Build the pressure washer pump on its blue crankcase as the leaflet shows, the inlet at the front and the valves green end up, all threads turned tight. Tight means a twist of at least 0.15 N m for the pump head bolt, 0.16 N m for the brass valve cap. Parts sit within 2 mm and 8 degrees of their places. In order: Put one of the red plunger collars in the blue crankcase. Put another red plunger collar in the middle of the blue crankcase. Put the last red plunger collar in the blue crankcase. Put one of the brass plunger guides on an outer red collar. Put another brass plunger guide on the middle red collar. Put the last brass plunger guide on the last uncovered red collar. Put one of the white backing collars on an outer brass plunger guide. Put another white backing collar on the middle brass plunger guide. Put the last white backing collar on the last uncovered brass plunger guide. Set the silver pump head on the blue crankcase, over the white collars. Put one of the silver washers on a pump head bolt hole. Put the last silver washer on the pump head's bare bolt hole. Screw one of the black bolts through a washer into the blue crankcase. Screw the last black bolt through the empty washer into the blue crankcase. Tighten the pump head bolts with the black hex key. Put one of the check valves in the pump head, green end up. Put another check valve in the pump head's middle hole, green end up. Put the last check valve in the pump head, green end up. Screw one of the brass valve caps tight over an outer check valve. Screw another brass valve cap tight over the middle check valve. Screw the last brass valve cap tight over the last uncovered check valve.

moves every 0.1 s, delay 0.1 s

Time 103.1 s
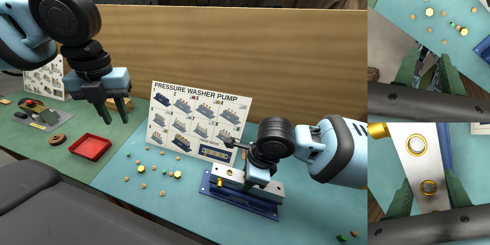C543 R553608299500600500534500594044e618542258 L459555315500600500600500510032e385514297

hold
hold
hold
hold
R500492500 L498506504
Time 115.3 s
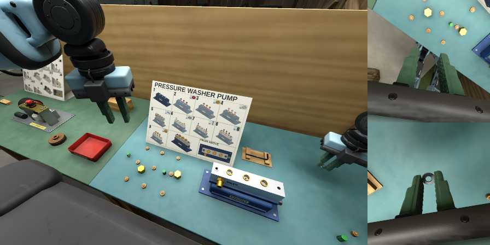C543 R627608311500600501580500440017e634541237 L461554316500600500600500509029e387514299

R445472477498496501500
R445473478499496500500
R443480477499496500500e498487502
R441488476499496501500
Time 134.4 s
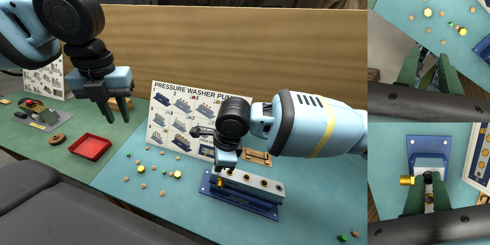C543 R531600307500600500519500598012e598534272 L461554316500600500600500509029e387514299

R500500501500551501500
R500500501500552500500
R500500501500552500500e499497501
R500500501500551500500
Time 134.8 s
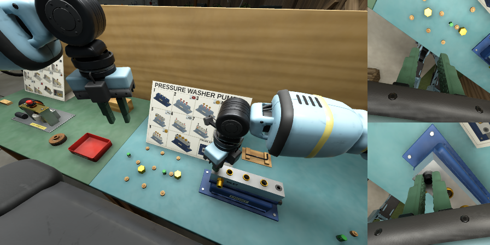C543 R531601307500600500577500564012e598534272 L461555316500600500600500509029e387514299

R500500501500550500500
R500500501500551500500e499496500
R500500501501552500500
R500500501501551500500
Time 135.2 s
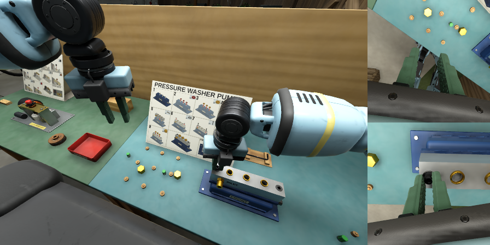C543 R531601307500600500598500481012e598532272 L461554316500600501600500509029e387514299

R500500501500551500500e499496500
R500500501500552500500
R500500501500551500500
R500500501500551500500e498495500
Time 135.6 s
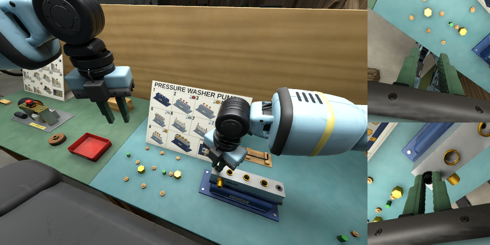C543 R531601307500600500556500417012e598530272 L461554316500600500600500509029e387514299

R500500501500551500500
R500500501500548500510
R500500501500530500507
hold
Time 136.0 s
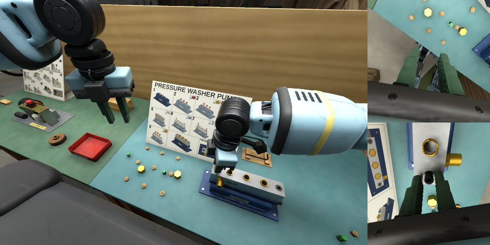C543 R531601307500600500488500401021e597529272 L461555316500600500600500509029e387514299

R500501499
R500501499500496500500
R500500500500478500500e500499500
R500500500500459500500
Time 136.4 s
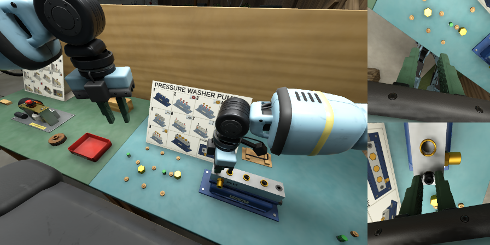C543 R531601307500600500491500400019e597529272 L461555316500600500600500509029e387514299

R500500500500450500500
R500500500500449500500e500502500
R500500500501449500500
R500500500500449500500
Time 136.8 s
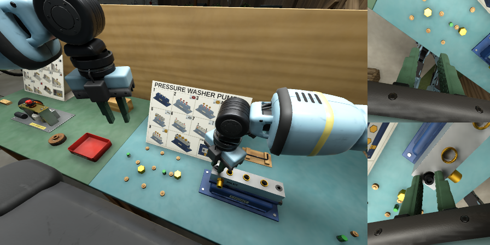C543 R531601307500600500562500421019e598530272 L461555316500600501600500509029e387514299

R500500500500449500500e501503500
R500500500500449500500
R501500500500449499500
R500500500500449500500e500502500
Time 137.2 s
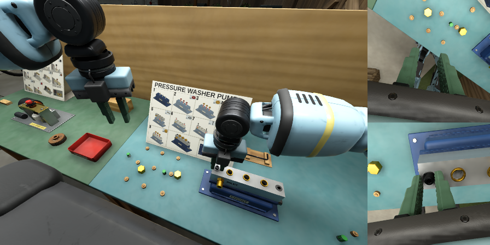C543 R531601307500600500598500478019e598532272 L461555316500600500600500509029e387514299

R500500500500450500500
R500500500500449500500
R500500500500449500500e501502500
R500500500500449500500
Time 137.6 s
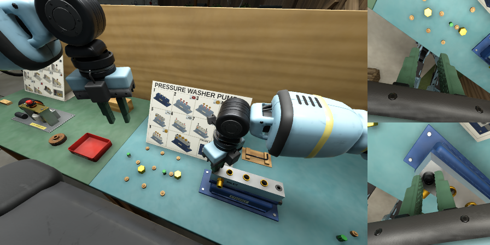C543 R531601307500600500579500561019e598534272 L461555316500600500600500509029e387514299

R500500500500449500500
R500500500500449500500e500501500
R500500500500449500500
R500500500501449500500
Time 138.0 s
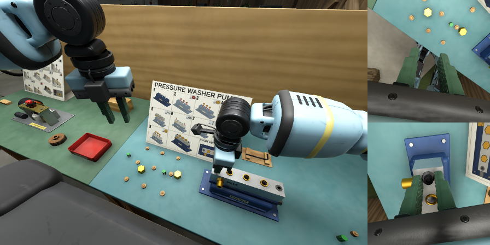C543 R531601307500600500513500599019e599534272 L461555316500600500600500509029e387514299

R500500500501449500500e500501500
R500500500500449500500
R500500500500449499500
R500500500500449500500e500500500
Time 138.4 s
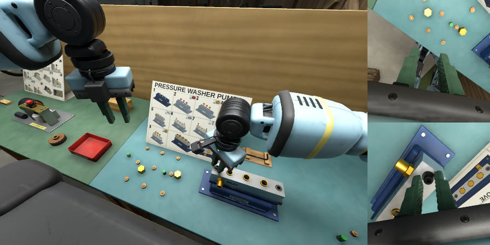C543 R531601307500600500439500579019e599535272 L461555316500600500600500509029e387514299

R500500500500449500500
R501500500500449500500
R500500500500449500500e500501500
R500500501500453500500
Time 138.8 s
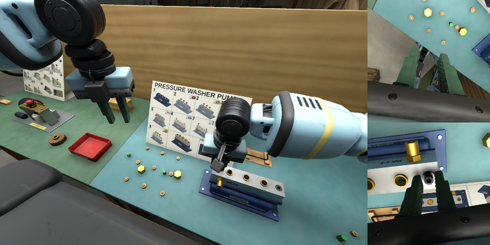C543 R531601307500600499401500514019e599536272 L461555316500600500600500509029e387514299

R500500500500471500500
R500501500500490500500
R500500500
R500500500500500500481
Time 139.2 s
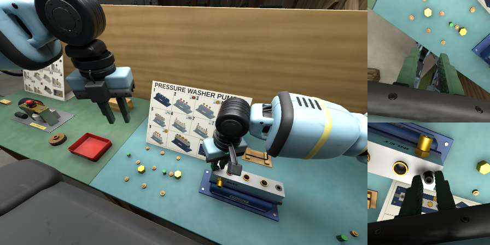C543 R531601307500600500403500478019e599536272 L461555316500600500600500509029e387514299

hold
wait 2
L500500500
hold
hold
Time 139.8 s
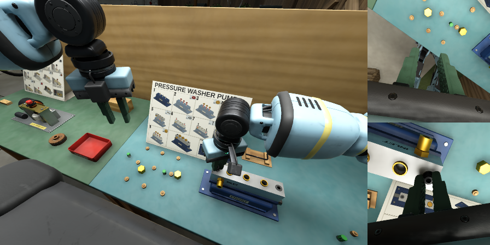C543 R531601307500600500403500477012e599536272 L461555316500600500600500509029e387514299

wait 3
R501500500
hold
hold
R501500500500522500500
R501500500500544500500e501497500
R501500500500551500500
R501500500500551500500
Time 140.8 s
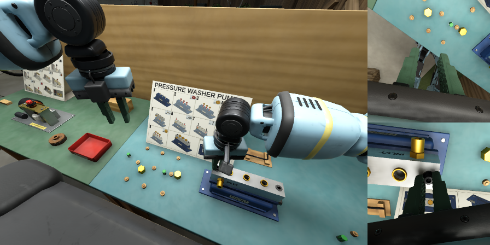C543 R531601307500600500401500510012e599536272 L461555316500600500600500509029e387514299

R501500500500551500500e499497500
R501500500500551500500
R501500500500551500500
R501500501500551500500e499497500
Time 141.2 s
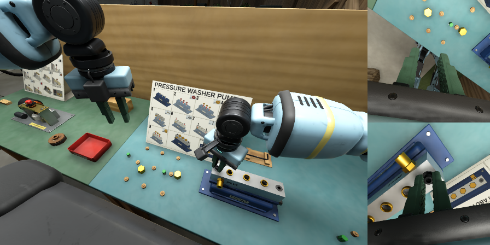C543 R531601307499600500437500577012e599535272 L461554316500600501600500509029e387514299

R501500501500551500500
R501500501500551500500
R501500501500551500500e499497500
R501500501500551500500
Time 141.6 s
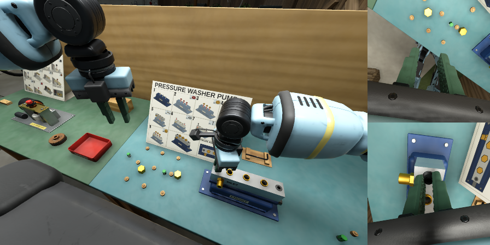C543 R531601307499600500509500600012e599535272 L461555316500600500600500509029e387514299

R501500501500552500500
R501500501500551500500e499496501
R501500501500551500500
R501500501500551500500
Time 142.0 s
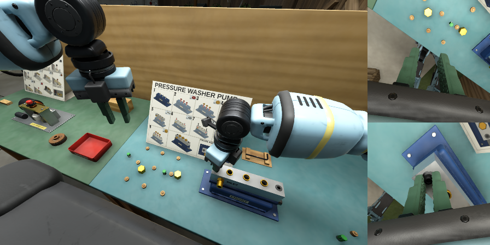C543 R531601307500600500577500564012e599533272 L461555316500600500600500509029e387514299

R501500501500551500500e499496500
R501500501500551500500
R501500501500551500500
R501500501500551500500e499496500
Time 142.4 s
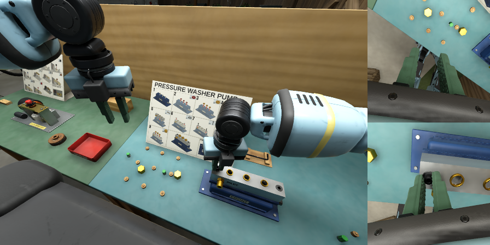C543 R531601307500600500600500501012e598532272 L461554316500600501600500509029e387514299

R501500501500552500500
R501500501500551500500
R501500501500551500500e500495499
R501500501500551500500
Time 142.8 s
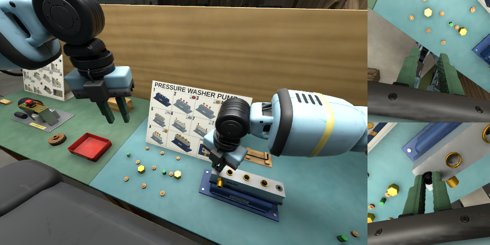C543 R531601307500600500571500430012e598531272 L461554316500600500600500509029e387514299

R501500501500551500500
R502500501500548500510e499495500
R502500501500530499507
R501500501500510499500
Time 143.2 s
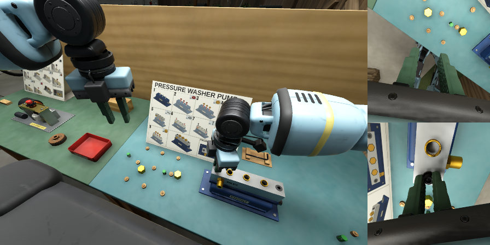C543 R531601307499600500494500400013e598529272 L461555316500600500600500509029e387514299

hold
R499500499500496500500
R500500499500478500500
R500500500500459500500
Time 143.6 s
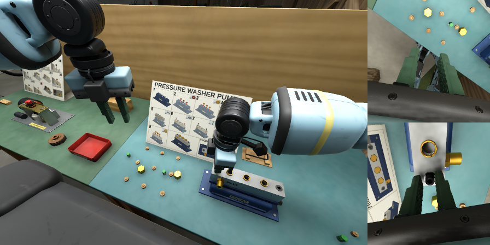C543 R531601307500600500485500401019e597529272 L461554316500600500600500509029e387514299

R500500500500450500500e501503500
R500500500500449500500
R500500500500449500500
R500500500500449500500e500502500
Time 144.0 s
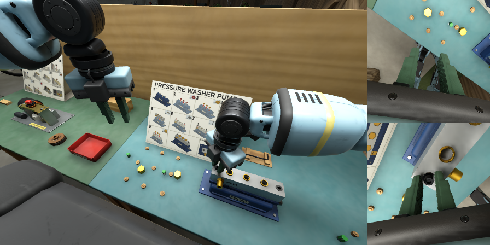C543 R531601307500600500554500416019e598530272 L461554316500600500600500509029e387514299

R500500500500449500500
R500500500500449500500
R500501500500449500500e501503500
R500500501500449500500
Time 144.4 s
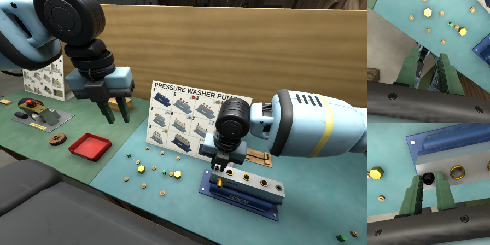C543 R531601307500600500598500478019e598532272 L461555316500600500600500509029e387514299

R500499500500449500500
R500500500500449500500e500501500
R501500500500449500500
R500500500500449500500
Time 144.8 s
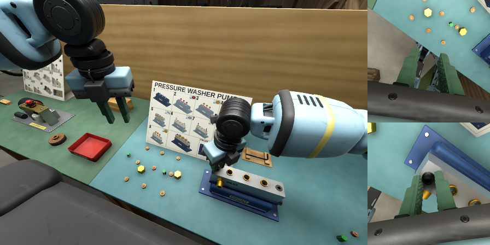C543 R531601307500600500585500553019e599533272 L461555316500600500600500509029e387514299

R500500500500449499500e500501500
R500500500500449499500
R500500500500449500500
R500501500500449500500e501501500
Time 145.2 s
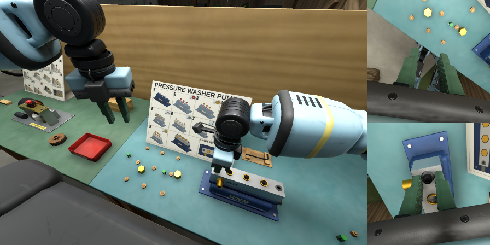C543 R531601307500600500523500597019e598534272 L461555316500600500600500509029e387514299

R500500500500449500500
R500499500500449500500
R500499500500449500500e501500499
R500500500500449500500
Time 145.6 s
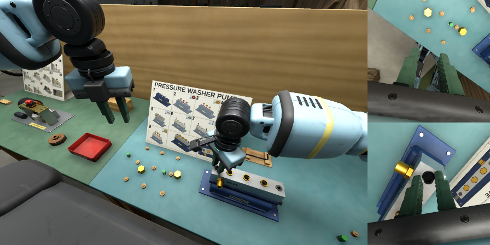C543 R531601307500600500456500590019e599535272 L461554316500600500600500509029e387514299

R500501500500449500500
R500501500500449500500e501501500
R500500500500449500500
R500500500500453500500
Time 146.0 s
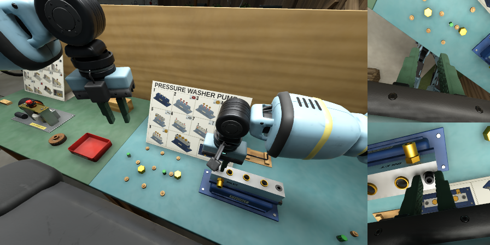C543 R531601307500600500403500523019e599536272 L461555316500600500600500509029e387514299

R500500500500471500500
R500500500500490500500
hold
R500500500500500500481
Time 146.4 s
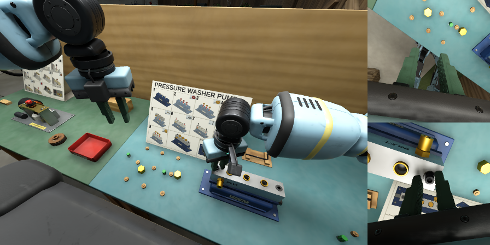C543 R531601307500600500402500478019e599537272 L461554316500600500600500509029e387514299

hold
hold
hold
hold
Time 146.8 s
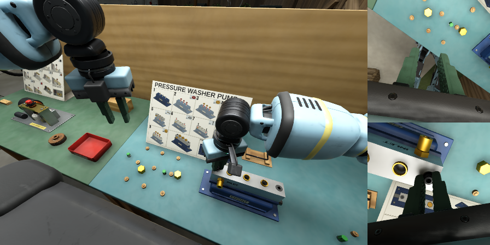C543 R531601307500600500403500478012e599537272 L461555316500600500600500509029e387514299

hold
R501500501500522500500e501496499
R501500501500544500500
R501500501500551500500
R501500501500551500500e500497500
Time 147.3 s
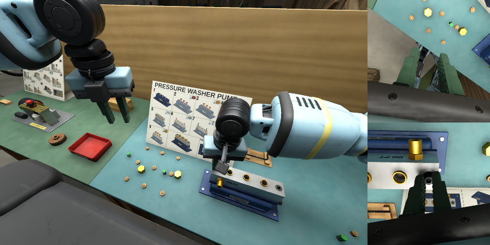C543 R531601307500600500402500520011e599536272 L461555316500600500600500509029e387514299

R501500501500551500500
R501500501500552500500
R501500501500552499500
R501500501500551499500e499496500
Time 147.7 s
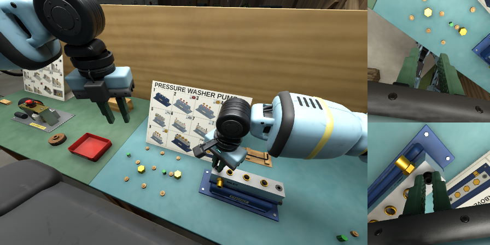C543 R531601307499600500444500583011e599536272 L461555316500600500600500509029e387514299

R501500501500551500500
R501500501500552500500
R501500501500552500500e499496500
R501500501500552500500
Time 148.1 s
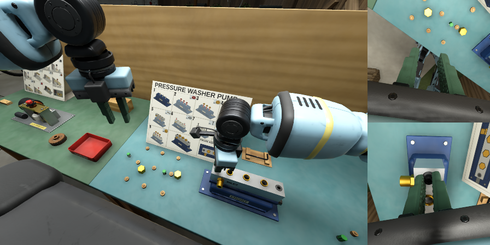C543 R531602307500600500509500600011e599535272 L461555316500600500600500509029e387514299

R501500501500551499500
R501500501500552499500e499497501
R501500501500552500500
R501500501500552500500
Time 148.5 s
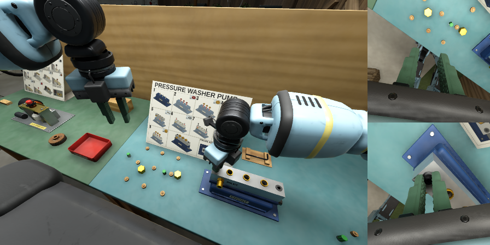C543 R531601307500600500577500564011e598534272 L461555316500600500600500509029e387514299

R501500501500551500500e500494499
R501500501500551500500
R501500501500552500500
R501500501500552500500
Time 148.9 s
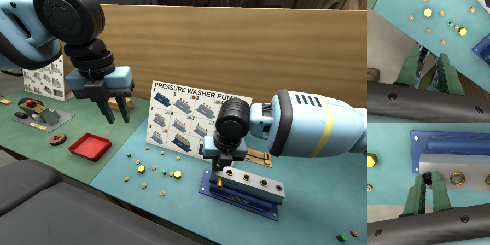C543 R531601307500600500598500482011e598532272 L461555316500600500600500509029e387514299

R501500501500551500500e499496500
R501500501500551500500
R501500501500552499500
R501500501500552499500e499495500
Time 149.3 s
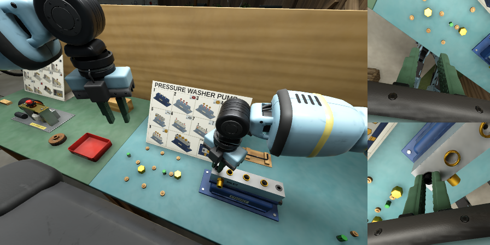C543 R531602307500600500557500418011e598531272 L461555316500600500600500509029e387514299

R501500501500552500500
R501500501500548500510
R501500501500529499508
R501500501500511499500
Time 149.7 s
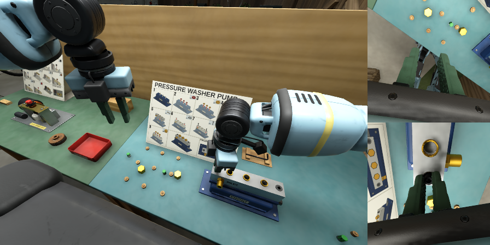C543 R531601307500600500494500400011e598530272 L461555316500600500600500509029e387514299

hold
hold
hold
R500500500500496500500
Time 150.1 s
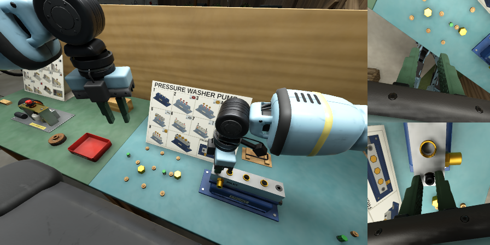C543 R531601307500600500484500401019e597530272 L461555316500600500600500509029e387514299

R500500500500478500500e501497499
R500500500500459500500
R500500500500450500500
R500500500500449500500
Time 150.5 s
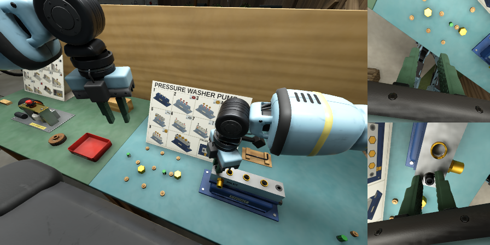C543 R531601307500600500526500404019e597530272 L461555316500600500600500509029e387514299

R500500500500449500500e501502500
R500500500500449500500
R500500499500449500500
R500500500500449500500e501501499
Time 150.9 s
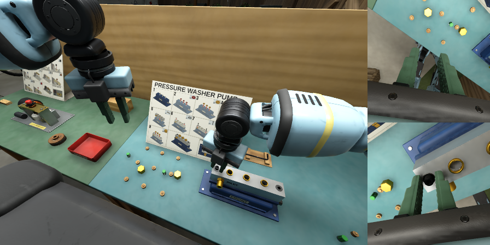C543 R531601307500600500582500442019e598532272 L461554316500600500600500509029e387514299

R500500500500449500500
R500500500500449500500
R500501500500449500500e501503500
R500499500500449500500
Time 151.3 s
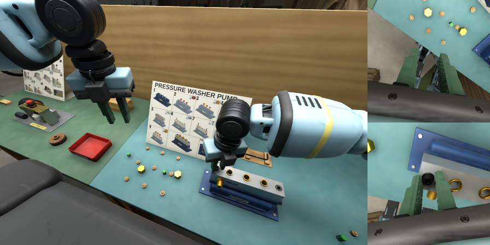C543 R531602307500600500597500526019e599534272 L461555316500600500600500509029e387514299

R500499500500448500500
R500500500500449500500e500501500
R500500500500449499500
R500500500500449499500
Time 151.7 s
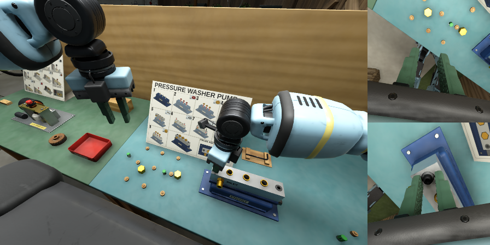C543 R531601307500600500550500587019e599534272 L461555316500600500600500509029e387514299

R500501500500449500500e501501500
R500500500500449500500
R500500500500449500500
R500500500500449500500e500501500
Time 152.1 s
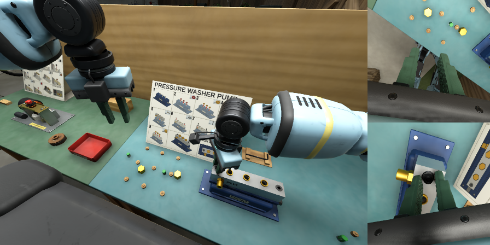C543 R531601307500600500474500597019e599535272 L461555316500600500600500509029e387514299

R500500500500449500500
R500500500500449500500
R500500500500449500500e500501500
R500500500500449500500
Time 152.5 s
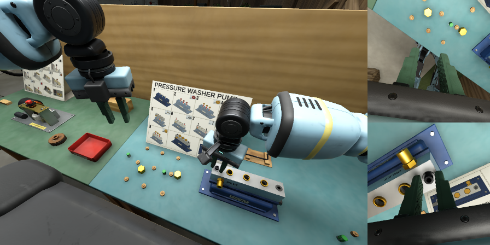C543 R531601307500600500414500550019e599536272 L461555316500600500600500509029e387514299

R500500500500449500500
R500500500500453500500e501500500
R500500501500471500500
R500500500500489500500
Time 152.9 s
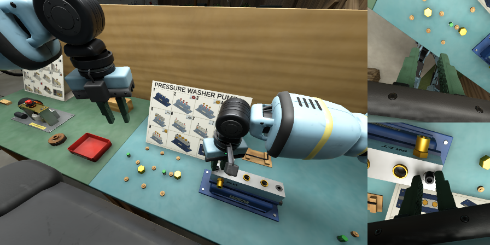C543 R531601307500600500402500482019e599536272 L460554316500600500600500509029e387514299

hold
R500500500500501500481
hold
hold
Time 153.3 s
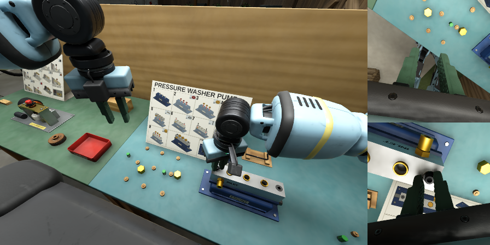C543 R531601307500600500403500478015e599536272 L460554316500600500600500509029e387514299

hold
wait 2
R501501500500521500500
R501501500500543500500
R501501500500551500500e500497499
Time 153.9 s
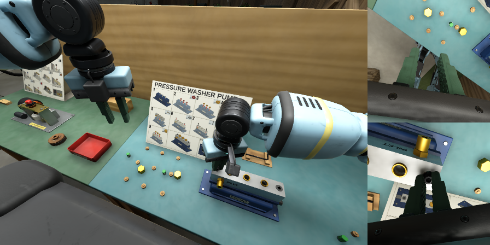C543 R531601307500600500400500491010e599536272 L461554316500600500600500509029e387514299

R501501500500551500500
R501501500500551500500
R501501500500551500500e499498501
R501501500500551500500
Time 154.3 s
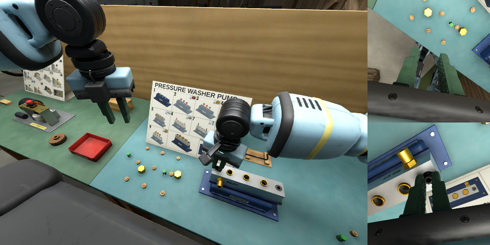C543 R531602307500600500423500564010e599536272 L461555316500600500600500509029e387514299

R501501501500551500500
R501501501500551500500e499498500
R501501501500551500500
R501501501500551500500
